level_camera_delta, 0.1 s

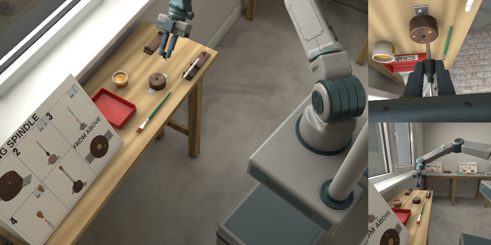R -76 1156 1066, -33 73 -60, 87 -3 -50, 17. Base. Camera 1276, -1 83 56, 100 1 0

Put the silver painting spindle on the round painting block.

R490526489494506507483 B500500500
